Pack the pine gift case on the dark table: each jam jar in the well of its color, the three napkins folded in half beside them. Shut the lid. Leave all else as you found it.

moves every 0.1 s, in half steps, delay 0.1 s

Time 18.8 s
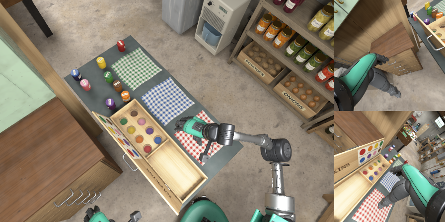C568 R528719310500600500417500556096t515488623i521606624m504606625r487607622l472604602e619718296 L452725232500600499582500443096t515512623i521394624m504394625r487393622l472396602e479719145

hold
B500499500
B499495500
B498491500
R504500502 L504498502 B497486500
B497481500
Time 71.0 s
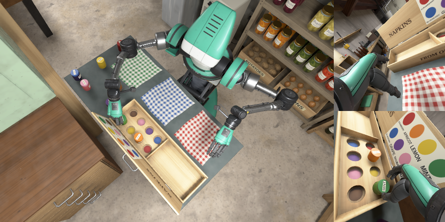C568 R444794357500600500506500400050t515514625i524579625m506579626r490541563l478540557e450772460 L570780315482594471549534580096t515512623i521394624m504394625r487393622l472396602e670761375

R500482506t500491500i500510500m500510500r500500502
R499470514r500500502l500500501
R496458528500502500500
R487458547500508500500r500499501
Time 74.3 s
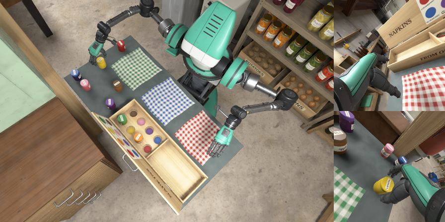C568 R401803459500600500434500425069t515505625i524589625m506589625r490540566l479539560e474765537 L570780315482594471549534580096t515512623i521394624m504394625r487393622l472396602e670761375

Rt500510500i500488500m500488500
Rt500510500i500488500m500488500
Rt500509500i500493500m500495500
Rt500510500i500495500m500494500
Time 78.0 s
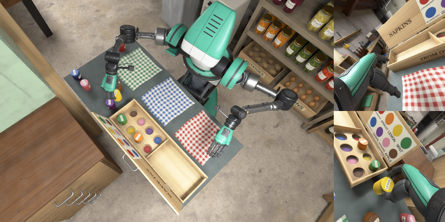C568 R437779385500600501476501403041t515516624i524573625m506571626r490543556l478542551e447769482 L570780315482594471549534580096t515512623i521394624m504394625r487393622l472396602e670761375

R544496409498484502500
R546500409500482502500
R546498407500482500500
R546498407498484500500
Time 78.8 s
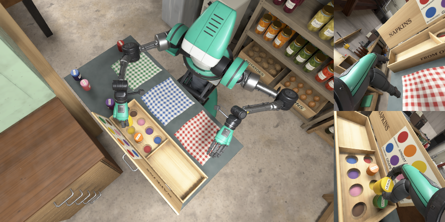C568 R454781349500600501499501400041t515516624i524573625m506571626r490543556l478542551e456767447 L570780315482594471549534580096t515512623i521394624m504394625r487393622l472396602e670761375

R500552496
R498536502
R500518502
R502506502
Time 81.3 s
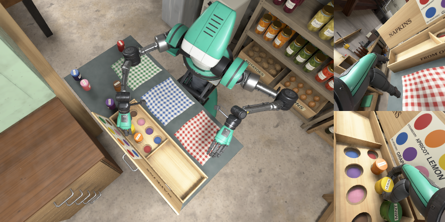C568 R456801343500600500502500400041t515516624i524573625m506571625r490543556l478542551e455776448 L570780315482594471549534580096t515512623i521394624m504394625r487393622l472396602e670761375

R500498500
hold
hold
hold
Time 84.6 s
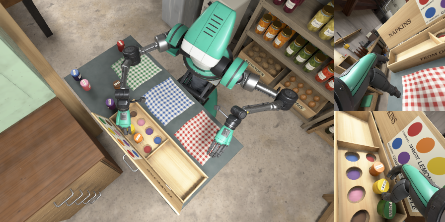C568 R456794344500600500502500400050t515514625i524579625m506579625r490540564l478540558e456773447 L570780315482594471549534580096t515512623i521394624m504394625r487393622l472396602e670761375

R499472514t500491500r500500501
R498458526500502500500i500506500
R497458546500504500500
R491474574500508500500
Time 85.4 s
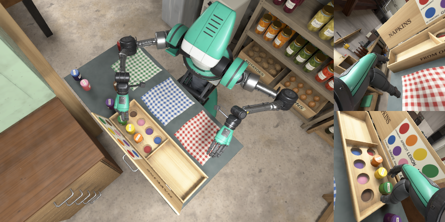C568 R453785365499600500493500400069t515505625i524589626m507589625r490540566l478539559e449771466 L570780315482594471549534580096t515512623i521394624m504394625r487393622l472396602e670761375

R483500603502514498500
R483500603500514500500
R483500603500514500500
R483500603502514498500
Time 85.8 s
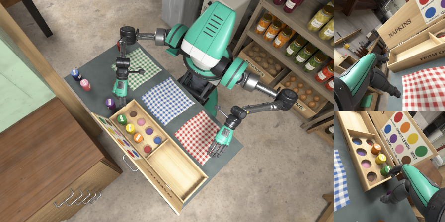C568 R449785386499600499482499402069t515505625i524589626m507589625r490540566l478539559e447772487 L570780315482594471549534580096t515512623i521394624m504394625r487393622l472396602e670761375

R483500603502516498500
R483500603502516498500
R481500603500514500500
R481500603500514500500
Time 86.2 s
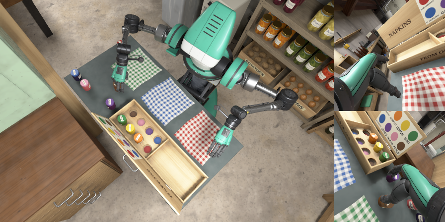C568 R446785408500600500471500404069t515505625i524589626m507589625r490540566l478539559e453770509 L570780315482594471549534580096t515512623i521394624m504394625r487393622l472396602e670761375

R483500603502514498500
R483498601502514498500
R483500601502514500500e575490579
R481500601500514500500
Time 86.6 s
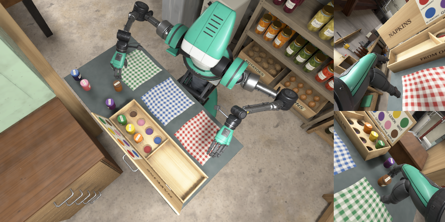C568 R442785430500600500461500408069t515505625i524589626m507589625r490540566l478539559e467765530 L570780315482594471549534580096t515512623i521394624m504394625r487393622l472396602e670761375

R481500603500514500500
R483498603502516500500
R483498601502516500500
R483500601500514500500
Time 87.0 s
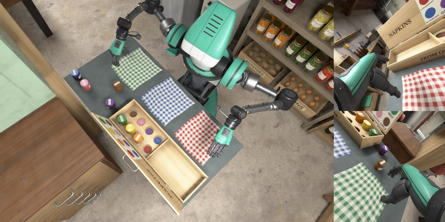C568 R438785451499600500451500413069t515505625i524589626m507589625r490540566l478539559e484764544 L570780315482594471549534580096t515512623i521394624m504394625r487393622l472396602e670761375

R483500601500514498500e566518528
R483500603502514498500
R481500603502516500500
R483502601502516500500
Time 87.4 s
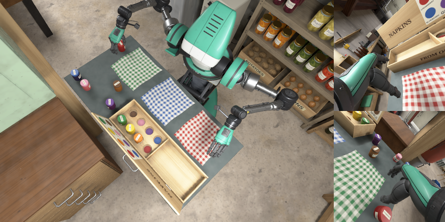C568 R434785473500600500443500418069t515505625i524589626m507589625r490540566l478539559e500767551 L570780315482594471549534580096t515512623i521394624m504394625r487393622l472396602e670761375

R486516591502514500500
R487546569500510500500
R491570544500506500500
R497572520
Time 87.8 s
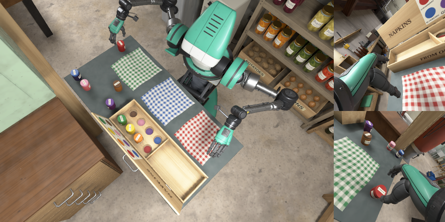C568 R431788490500600500435500424069t515505625i524589626m507589625r490540566l478539559e511770554 L570780315482594471549534580096t515512623i521394624m504394625r487393622l472396602e670761375

R500558504
R500538500502500500500e506512500
R500522500
hold
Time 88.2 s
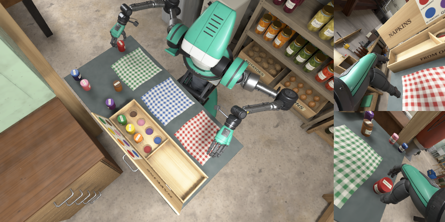C568 R431802494500600500434500425069t515505625i524589626m507589625r490540566l478539559e515773554 L570780315482594471549534580096t515512623i521394624m504394625r487393622l472396602e670761375

hold
hold
Rt500504500i500496500m500495500
Rt500509500i500491500m500490500
Rt500511500i500489500m500488500
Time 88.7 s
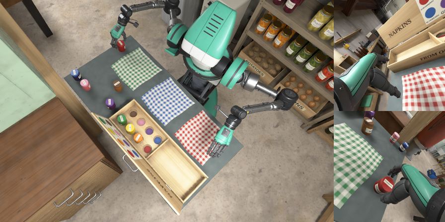C568 R431803494500600501434500425068t515505625i524589626m507589625r490540566l478539559e515774554 L570780315482594471549534580096t515512623i521394624m504394625r487393622l472396602e670761375

Rt500511500i500489500m500488500
Rt500510500i500488500m500489500
Rt500509500i500495500m500495500
Rt500500499i500498500m500499500
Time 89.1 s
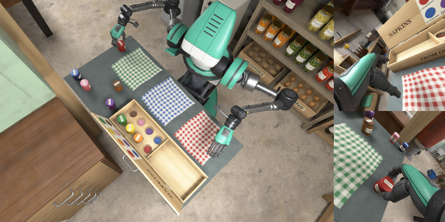C568 R431803494500600501434500425044t515516625i524576626m506574625r490540566l478539559e515774554 L570780315482594471549534580096t515512623i521394624m504394625r487393622l472396602e670761375

Rt501508499i499496499m500497499r500501499l501500499
Rt501516497i499491498m499493497r500500497l501500497
R500500500t502521496i499490498m499491497
Rr500500497
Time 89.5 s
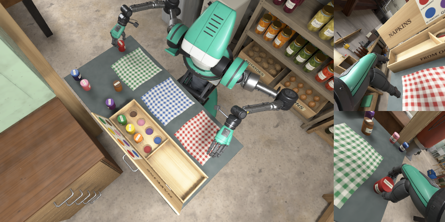C568 R431803494500600501434500425043t515516625i524575626m506573625r490540565l479540558e515774554 L570780315482594471549534580096t515512623i521394624m504394625r487393622l472396602e670761375

Rt502521496i499488498m500490498r500500497l500500498
Rl500500498
Rr500500497l500501498
hold
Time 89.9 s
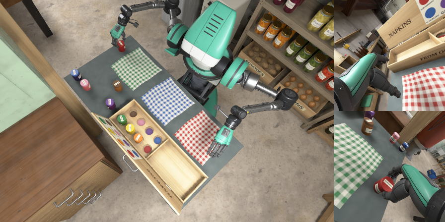C568 R431803494500600501434500425041t515517624i524575626m506572625r490540561l479540555e515774554 L570780315482594471549534580096t515512623i521394624m504394625r487393622l472396602e670761375

R500496500t501516497i499491498m500493498r500501497l500501498
R500484500t501515497m500494498l500501498
R500466500r500501498
R502446500t501517497m500493498r500501498l500501498
R502426500t501519497i499490499m500492498e476498498
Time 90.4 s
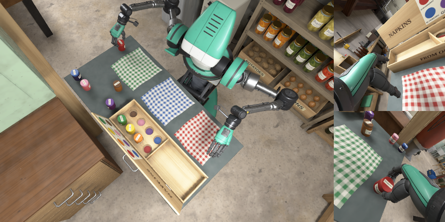C568 R430800494500600501434500425042t515516624i524574625m506572625r490541558l478541552e515773554 L570780315482594471549534580096t515512623i521394624m504394625r487393622l472396602e670761375

R502410496t501521496i499489498r499501499e458508495
R505412480500498500500t501522496m500491497r499502499e452498493
R514438447500494500500e454486491
R523466417500490500500
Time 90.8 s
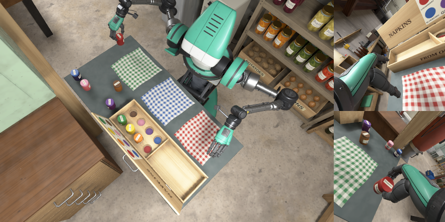C568 R431785493500600501434500425042t515517624i524575626m506572625r490542556l478542551e507772553 L570780315482594471549534580096t515512623i521394624m504394625r487393622l472396602e670761375

R528486404500488498500
R529496402498488498500
R529500400498488500500
R529498400498488500500
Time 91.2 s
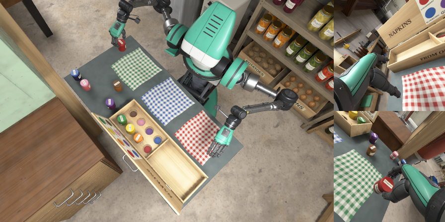C568 R436779476500600501440501420041t515517624i524574626m506572625r490543556l478542551e498768551 L570780315482594471549534580096t515512623i521394624m504394625r487393622l472396602e670761375

R529498400500488500500
R529498398500488500500
R529498400498488500500
R529498400498488500500
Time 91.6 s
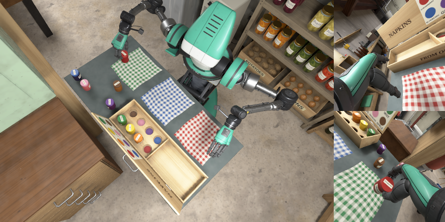C568 R443779452500600501448501415041t515517624i524574626m506572625r490543556l478542551e484764544 L570780315482594471549534580096t515512623i521394624m504394625r487393622l472396602e670761375

R529498400498488500500
R529500400500488500500
R529500400500488500500
R529498402498488500500
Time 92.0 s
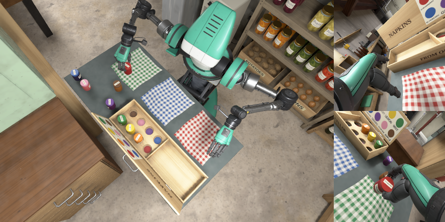C568 R449779431500600501456501410041t515517624i524574626m506572625r490543556l478542551e466765529 L570780315482594471549534580096t515512623i521394624m504394625r487393622l472396602e670761375

R529498402498488500500
R531498400500488500500e445520388
R531498400500488500500t503522496i498488498
R531496400498490502500
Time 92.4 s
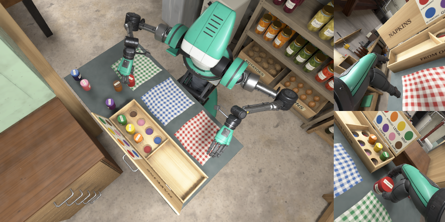C568 R454779412500600501463501407041t515517624i524574626m506572625r490543556l478542551e452770506 L570780315482594471549534580096t515512623i521394624m504394625r487393622l472396602e670761375

R529500400498488502500
R529498402498488500500
R529498402500488500500
R529498402500488502500
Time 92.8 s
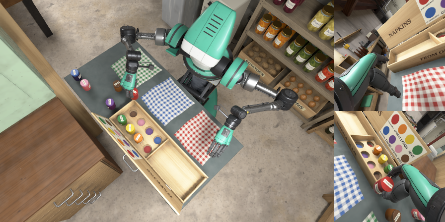C568 R460779391500600501471501404041t516517624i524575626m506572625r490543556l478542551e447772483 L570780315482594471549534580096t515512623i521394624m504394625r487393622l472396602e670761375

R529498402498488502500
R529498402498488500500
R529498400498488500500e524486413
R529498400498488500500
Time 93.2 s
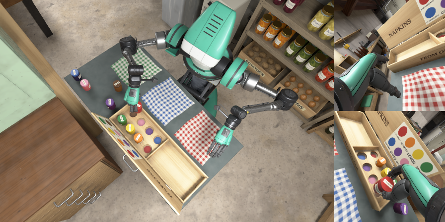C568 R467779367500600501480501402041t516517625i524575626m506572625r490543556l478542551e450771461 L570780315482594471549534580096t515512623i521394624m504394625r487393622l472396602e670761375

R527496402498490502500t501521495
R527496402498488502500
R529498402498488500500
R527498402496488500500
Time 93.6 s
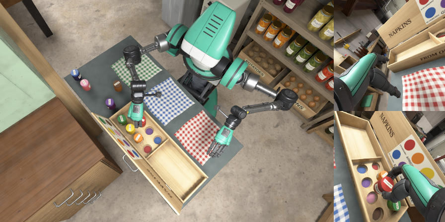C568 R474779345500600501489501401041t516517624i524575626m506572625r490543556l478542551e458768443 L570780315482594471549534580096t515512623i521394624m504394625r487393622l472396602e670761375

R527498402496488500500e565468426
R524504405498490502500e575466429
R521522417498492502500e572482441
R516546437498492500500
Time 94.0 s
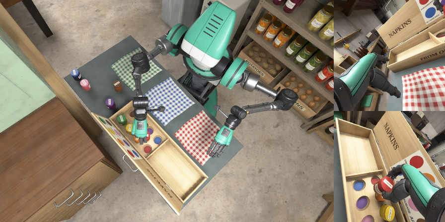C568 R479779327501600501497501400041t516517624i524575626m506572625r490543556l478542551e473762426 L570780315482594471549534580096t515512623i521394624m504394625r487393622l472396602e670761375

R504556466t500521496
R497552492
R494536502
R498520502
